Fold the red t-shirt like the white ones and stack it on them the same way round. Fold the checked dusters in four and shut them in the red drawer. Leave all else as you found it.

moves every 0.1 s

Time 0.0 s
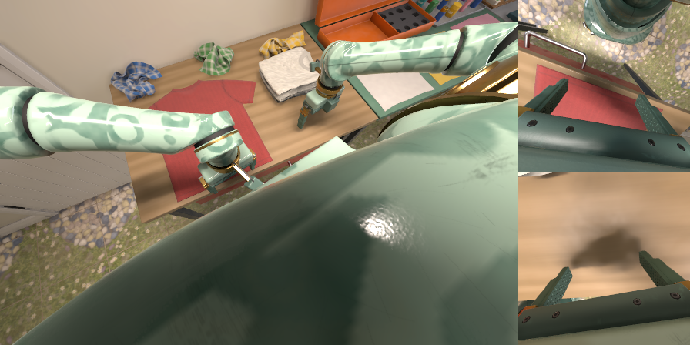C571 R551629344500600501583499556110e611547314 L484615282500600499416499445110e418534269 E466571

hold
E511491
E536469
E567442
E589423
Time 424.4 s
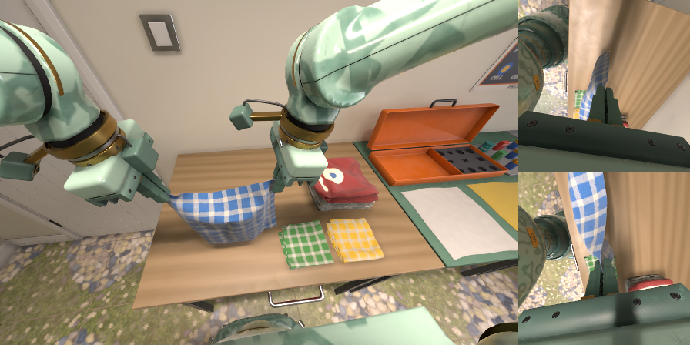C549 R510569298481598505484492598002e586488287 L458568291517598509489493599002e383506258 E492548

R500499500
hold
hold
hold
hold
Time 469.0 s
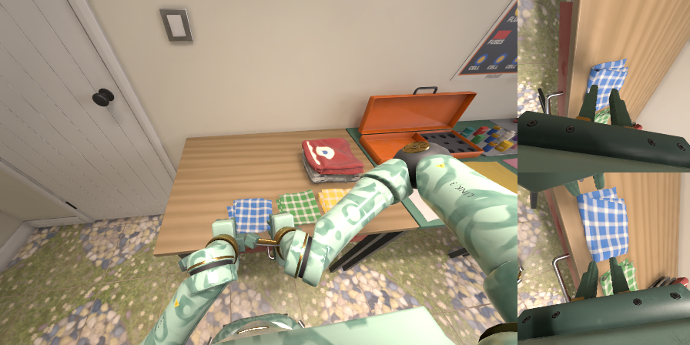C549 R511623304479578560490438577020e582561305 L484624300504578563489438578020e441618218 E492548

R508484503492500499500 L492483500493500499500
R507487503494500499500 L493486501494500499500e520499508
R504493502 L497492501e503499511
L499497500499500500500e489500512
R502496501499500500503 L497496500498500500503e493500511
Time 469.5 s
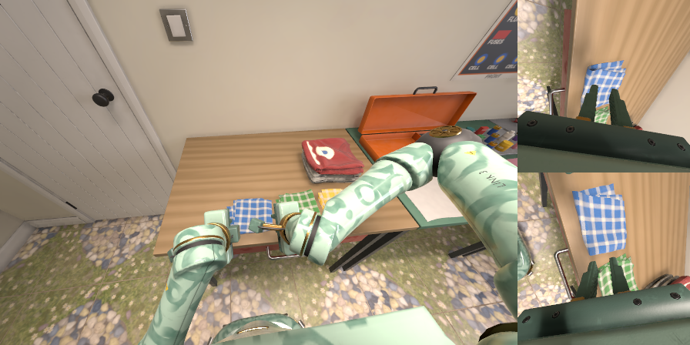C549 R513618305480583553489444582020e587553306 L481618300505582556489444582020e446617222 E492548

R506491503496500500500 L494491502496500499500e510499508
R507489504496500500500 L495490503496500499500e511498510
L498494501e491499515
Le473499521
L499499500e466497524
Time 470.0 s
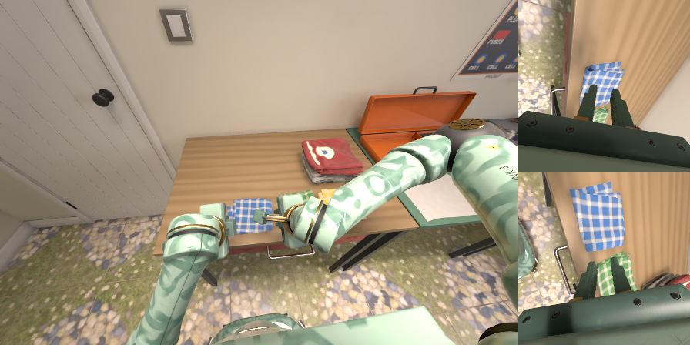C549 R515615306480585549489448585023e591549305 L479615301506585553489448585023e443617229 E492548

Le465494525
Le465491527
L500500500e465488528
Le465484530
L500499500e466480531
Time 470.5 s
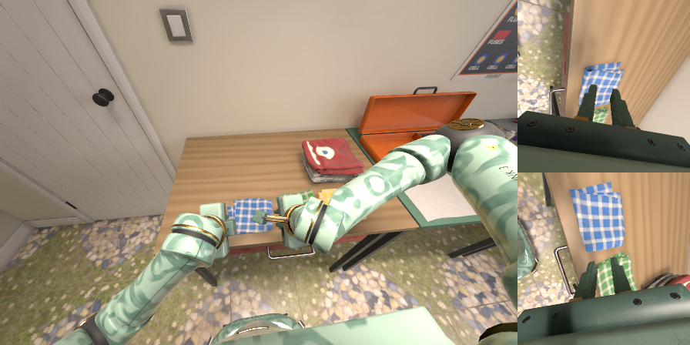C549 R515615306480585549489448585023e591549305 L479615301506585553489448585023e425611243 E492548

Le467476532
L500499500500500499500e469473533
Le471470533
Le475466533
L501499500e479463533
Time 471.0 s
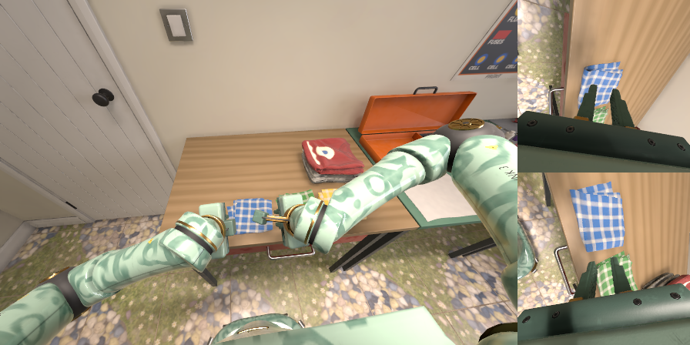C549 R515615306480585549489448585023e591549305 L479615301506584553488447584023e410597260 E492548

R501498500499500500500 L500498500e482462530
R504493503497500500500 L496493502497501499500e484466523
R507489505496500499500 L493488504495501499500e487475514
R507489505496499499500 L494488504495501499500
R505492504497499500500 L495492504497500499500
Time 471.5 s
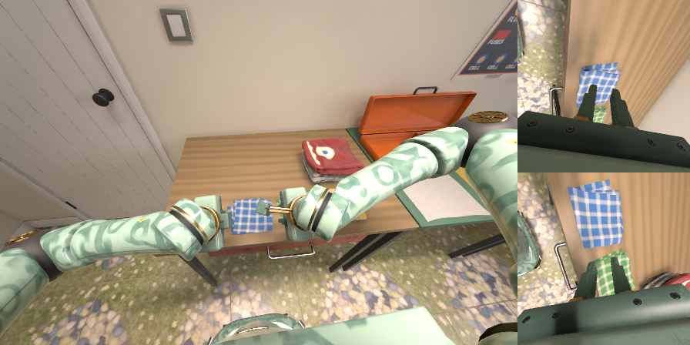C549 R518612308481587545488452587023e595545303 L477612302507587549488452587023e403582270 E492548

L497496502
hold
R500499500
hold
hold
B498497500
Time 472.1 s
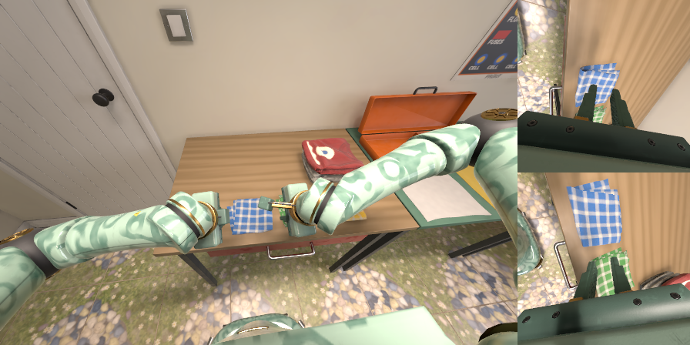C549 R518611309480588544488453587023e596544303 L476611303507587548488453587023e402581271 E492548

B495492500
B492487500
B490482500
B487476500
B484471500
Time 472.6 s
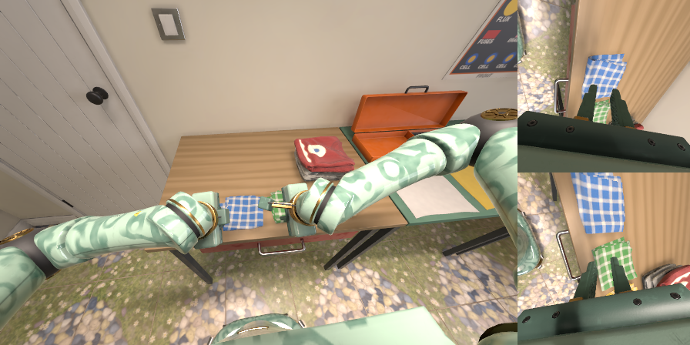C549 R519611308480588544488453588023e595544303 L476611303507587548488453587023e401581271 E492548

B481467500
B479464500
B478461500
B476457499
B474455499
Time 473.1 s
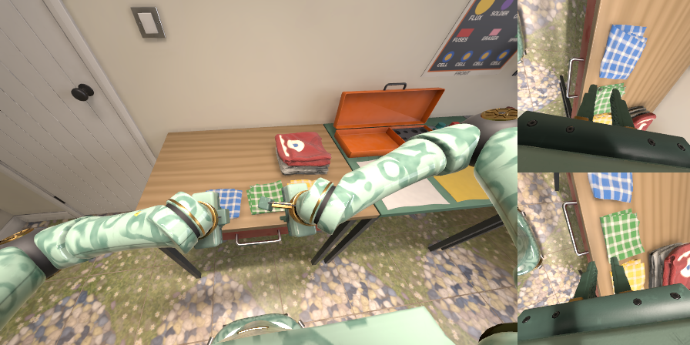C549 R518611308480588544488453588023e594544304 L476611303507587548488453587023e400581271 E492548

B474454500
B474453500
B473452500
B473453500
B474454500
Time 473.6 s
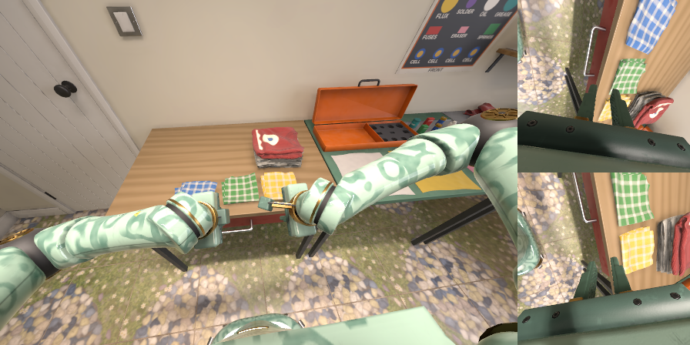C549 R518611309480587544488453587023e594544304 L476611303507587548488453587023e400581272 E492548

B475456499
B476458499
B478461500
B480465500
B482469500
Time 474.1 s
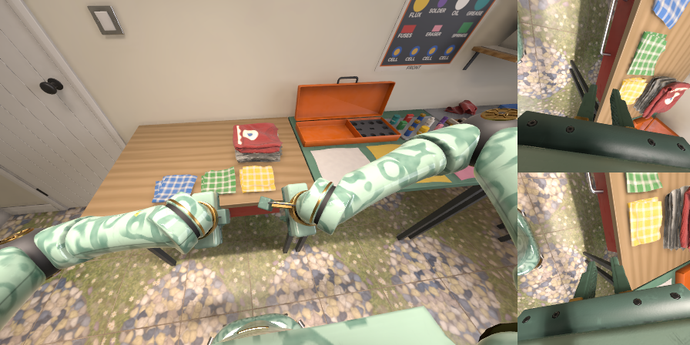C549 R518611309480587544488453587023e594544304 L476611303507587548488453587023e400581271 E492548

B485473500
B488478500
B491483500
B493488500
hold
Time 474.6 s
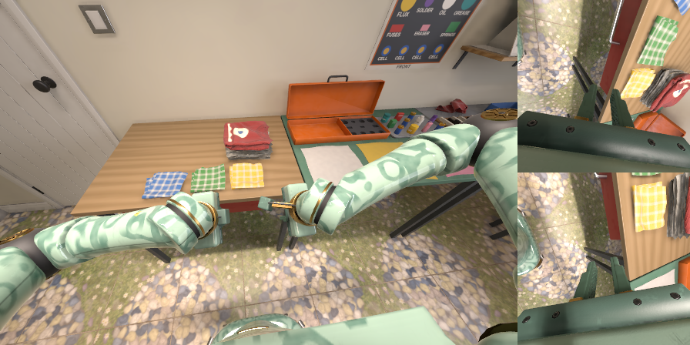C549 R518611309480587544488453587023e596544303 L476611303507587548488453587023e402581271 E492548

hold
hold
hold
hold
hold
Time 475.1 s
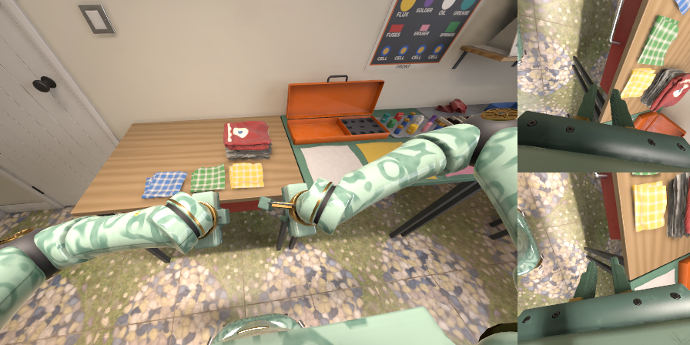C549 R518611309480587544488453587023e596544303 L476611303507587548488453587023e402581271 E492548

hold
L495505500501499500503
L490510500502499501504
L484517500503498502500
L479521501504497502500
